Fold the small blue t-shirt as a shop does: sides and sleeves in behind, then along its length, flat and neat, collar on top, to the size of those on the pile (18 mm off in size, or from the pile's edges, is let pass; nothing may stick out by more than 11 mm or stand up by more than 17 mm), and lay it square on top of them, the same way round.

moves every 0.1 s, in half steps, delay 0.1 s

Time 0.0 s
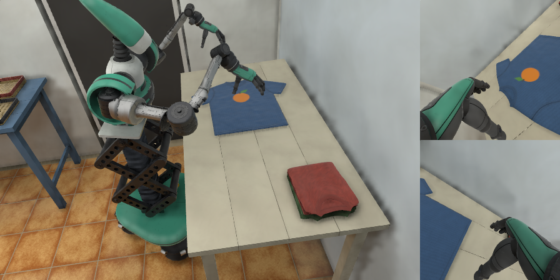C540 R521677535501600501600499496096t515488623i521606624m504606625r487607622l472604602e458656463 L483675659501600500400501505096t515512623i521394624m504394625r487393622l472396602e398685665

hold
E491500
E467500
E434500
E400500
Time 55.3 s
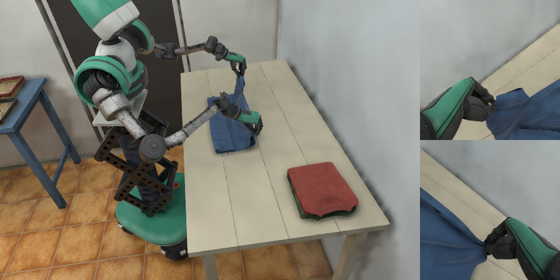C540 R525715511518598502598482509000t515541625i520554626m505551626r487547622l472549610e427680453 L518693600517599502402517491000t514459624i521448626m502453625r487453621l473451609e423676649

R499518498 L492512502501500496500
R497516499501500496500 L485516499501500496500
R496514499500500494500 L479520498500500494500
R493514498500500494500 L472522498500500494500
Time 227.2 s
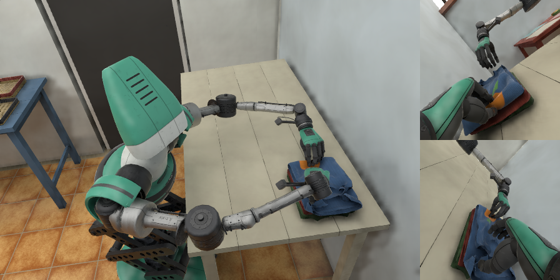C540 R563711420515598512518485597063t515508625i521586626m504586625r487587622l472588609e477676366 L575724465506587451490550586002t514465625i520447626m503449626r487452622l472451609e495698540

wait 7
L501498502
L499494503
L499492505
L500492507
L498494508
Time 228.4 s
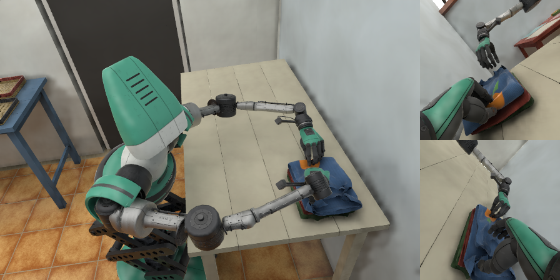C540 R564711420515598512518485597063t515508625i521586626m504586625r487587622l472588609e477676366 L575723466506587451490550586002t514465625i519446626m502449626r487452622l472451609e495698540

L498496508
L499498510
L499498510
L497498511
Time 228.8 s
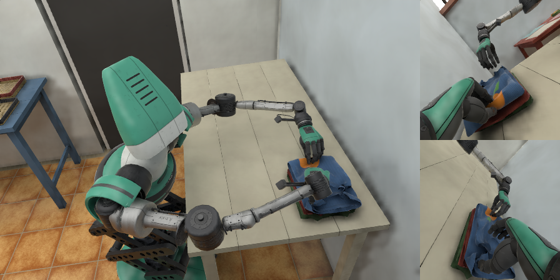C540 R563711420515598512518485597063t515508625i521586626m504586625r487587622l472588609e477676366 L575722468506587451490550586002t514465625i519446626m502449626r487452622l472451609e495698541

L497498511
L498498513
L498498513
L499498510
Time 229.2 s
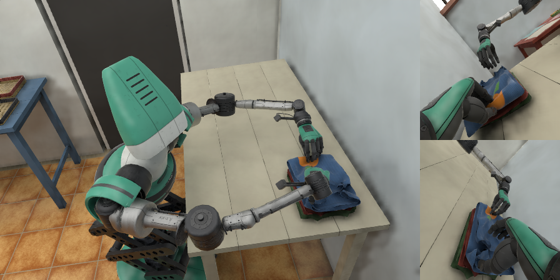C540 R563711420515598512518485597063t515508625i521586626m504586625r487587622l472588609e477676366 L574722470506587451490550586002t514465625i519446626m502449626r487452622l472451609e494698542

L498500508
hold
hold
L500498500
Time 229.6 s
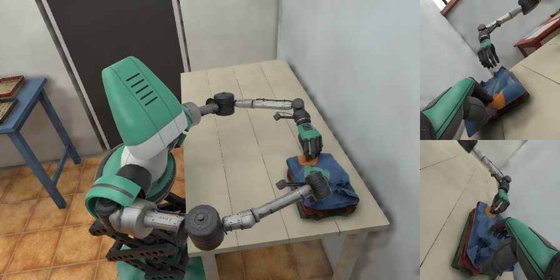C540 R563711420515598512518485597063t515508625i521586626m504586625r487587622l472588609e477676366 L574722472506587451490550586002t514465625i519446626m502449626r488452622l472451609e494698542

Le503490501
hold
hold
hold
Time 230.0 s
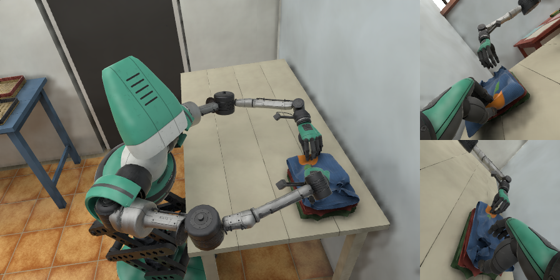C540 R564711420515598512518485597063t515508625i521586626m504586625r487587622l472588609e477676366 L574722472506587451490550586002t514465625i519446626m502449626r488452622l472451609e494696542

hold
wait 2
Lt503478491i501510496m502501498r499492501l498493502
L498500501t501504499i502487501m501485500r499476502l498477502
Lt501521499i501474499m500469501r499469500l500470500
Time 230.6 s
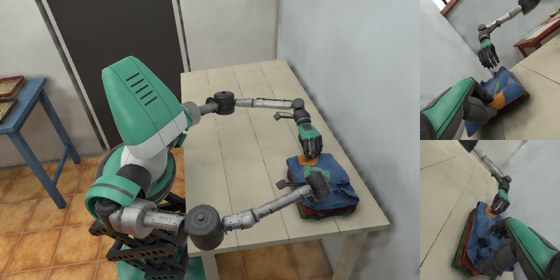C540 R563711420515598512518485597063t515508625i521586626m504586625r487587622l472588609e477676366 L574722472506587451490550586003t514464625i521445627m503446626r487448623l471446611e494696542

Lt500527500i500474498m501474499r500479499
Lm501485498r502491498
Lt500508500m501496498r501494499l502493499
L500500500i500499500l501496499
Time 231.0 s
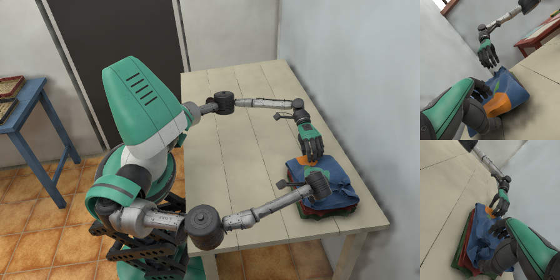C540 R563711420515598512518485597063t515508625i521586626m504586625r487587622l472588609e477676366 L574722472506587451490550586056t515489624i521418625m504419625r488421622l472418610e494696543

hold
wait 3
L498500501
L499502503
hold
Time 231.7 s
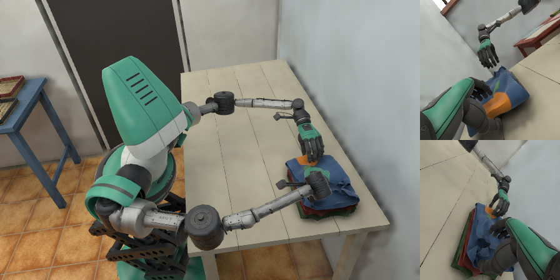C540 R563711420515598512518485597063t515508625i521586626m504586625r487587622l472588609e477676366 L574722472506587451490550586056t515489625i521418625m504418625r487418622l472416609e494696542

hold
L498500501
L498502501
L499500503
L499496503
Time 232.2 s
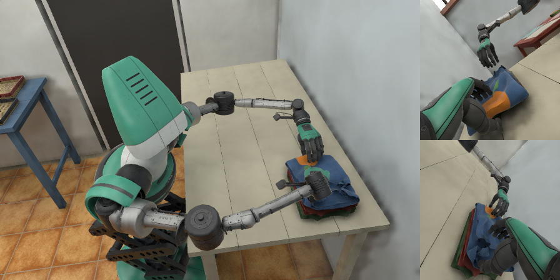C540 R563711420515598512518485597063t515508625i521586626m504586625r487587622l472588609e477676366 L574723472506587451490550586056t515489625i521418625m504418625r487418622l472416609e494697543

L500490504
L500482504504500500500
L501476506507500500500
L500470504507500500500
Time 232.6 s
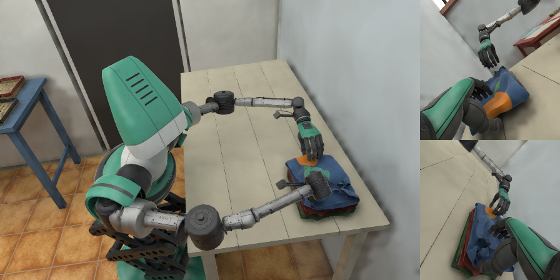C540 R564711420515598512518485597063t515508625i521586626m504586625r487587622l472588609e477676366 L574721473506588452490548587056t515489625i521418625m504418625r487418622l472416609e494696543

L500468504508500502500
L502466499508500502500
L505464490509498499500
L509464480509496499500
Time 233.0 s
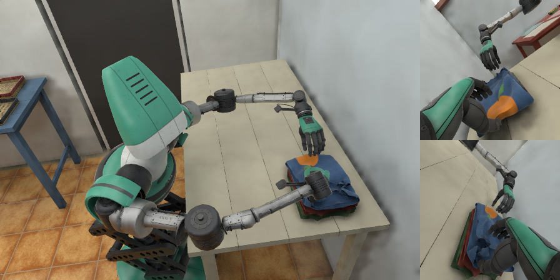C540 R563711420515598512518485597063t515508625i521586626m504586625r487587622l472588609e477676366 L575714474505590457489543590055t515489625i521418625m504418625r487418622l472416609e495693542

L513466471509496499500
L516472465510496501500
L517478462509496499500
L515486463509496499500
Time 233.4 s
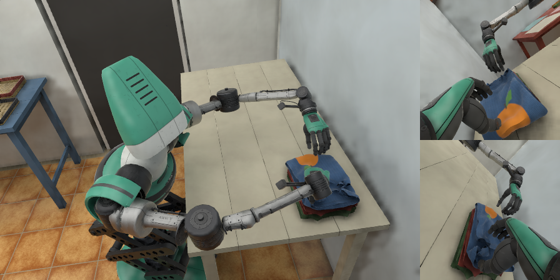C540 R563711420515598512518486597063t515508625i521586626m504586625r487587622l472588609e477676366 L578708468506593464487537592056t515489625i521418625m504418625r487418622l472416609e499690538

L513494464508496498500
L515496463506496499500
L515498463506494499500
L515500463506494499500
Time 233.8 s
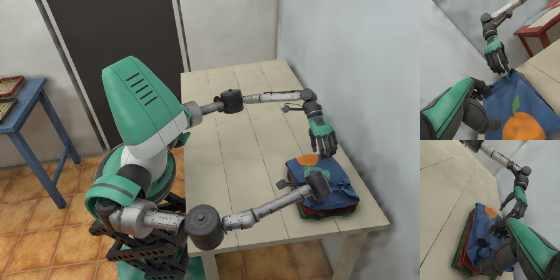C540 R563711420515598512518486597063t515508625i521586626m504586625r487587622l472588609e477676366 L581707460508595469484532593055t515489625i521418625m504418625r487418622l472416609e503688532

L515500463506494499500
L515498460504496500500e515488470
L514498458504496500500e515486470
L516498457505494497500
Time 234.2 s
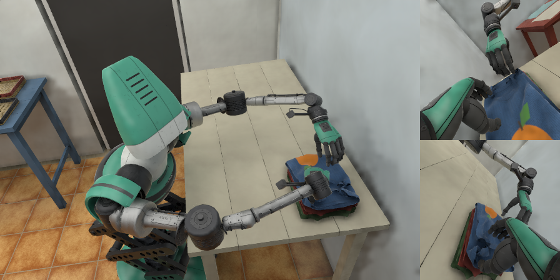C540 R564711420515598512518486597063t515508625i521586626m504586625r487587622l472588609e477676366 L584707452509596473481528594055t515489625i521418625m504418625r487418622l472416609e506687526

L515500456505494497500
L517500455506494499500
L517500455506494499500
L517500455
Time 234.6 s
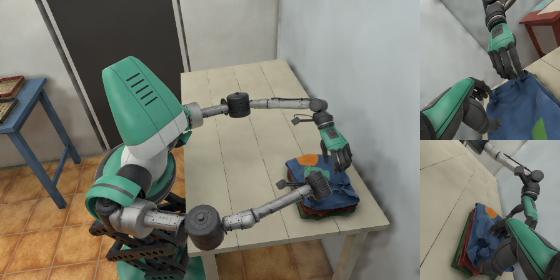C540 R564711420515598512518486597063t515508625i521586626m504586625r487587622l472588609e477676366 L588707443511597478477524594055t515489625i521418625m504418625r487418622l472416609e509685519

L514500458503496498500
L513500464503496498500
L511500468504496500500
L507500477
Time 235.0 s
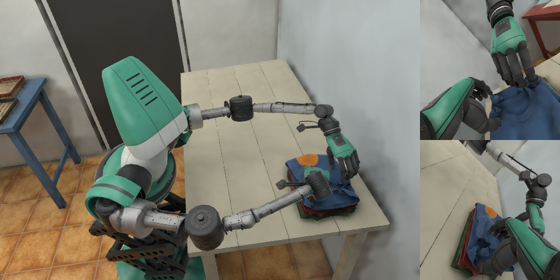C540 R563711420515598512518486597063t515508625i521586626m504586625r487587622l472588609e477676366 L591708434512597481474521594055t515489625i521418625m504418625r487418622l472416609e512683508

L505498485502498499500
hold
hold
hold
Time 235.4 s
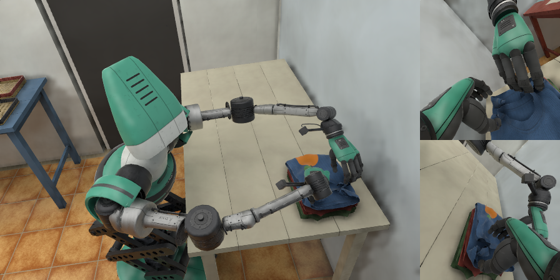C540 R564711420515598512518485597063t515508625i521586626m504586625r487587622l472588609e477676366 L592708432512598482474521594055t515489625i521418625m504418625r487418622l472416609e512682506

R499500498498500501500 L500500496
R499500494 L504500491
R498502489 L507500484499498498500
R498506485500498500500 L508500479
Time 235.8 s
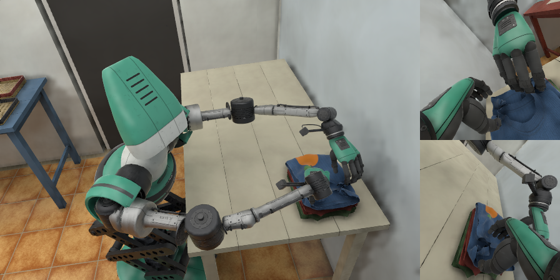C540 R563711419514598511518486597063t515508625i521586626m504586625r487587622l472588609e477676366 L593708431512598482474521594055t515489625i521418625m504418625r487418622l472416609e512682505

R497510483 L510504478497496499500
R498510485498498501500 L509506476
R497512488499496503500 L508510479497496499500
R497514490499496503500 L507510481
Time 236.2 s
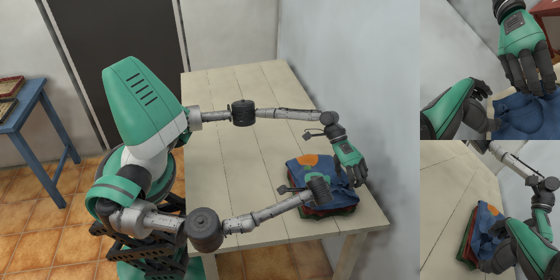C540 R563714416513598511516487598063t515508625i521586626m504586625r487587622l472588609e476677365 L595709426513597481472522593055t515489625i521418625m504418625r487418622l472416609e513682500

R498514492498498501500 L505510485499496498500
R498514497 L503512486
R497518499 L501516490497498499500
R498522501 L502520492
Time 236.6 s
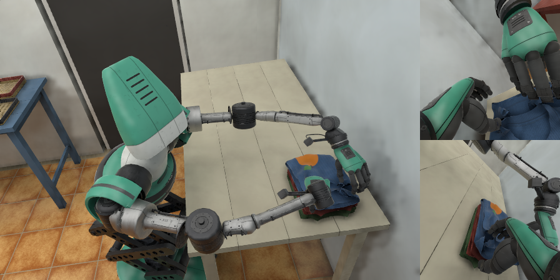C540 R563717415512599510515488598063t515508625i521586626m504586625r487587622l472588609e476679365 L596712423514597480470523592055t515489625i521418625m504418625r487418622l472416609e513683497

R500522500 L500524493
R500520500 L499524494
R497514499 L498520497
R498510501 L500514500
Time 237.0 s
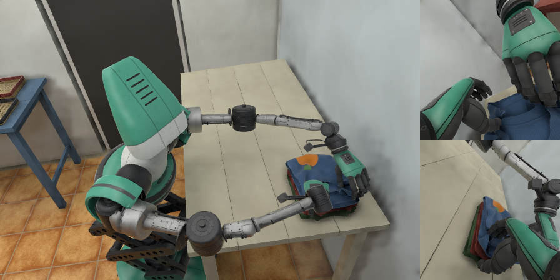C540 R563722415512599511515488598063t515508625i521586626m504586625r487587622l472588609e476681364 L596717422514597479469524592055t515489625i521418625m504418625r487418622l472416609e513686496

hold
hold
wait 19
R499500498 L499500498
R498502497 L500502496
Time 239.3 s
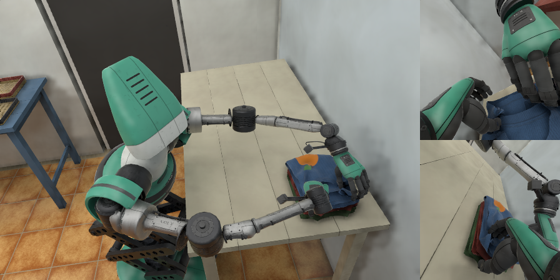C540 R562722415512599510515488598063t515508625i521586626m504586625r487587622l472588609e476682364 L596718422514597479469524592055t515489625i521418625m504418625r487418622l472416609e513686496

R499504494 L499506491
R499506491 L500506488
R498504489 L502504487
R498500489 L501502486499498498500
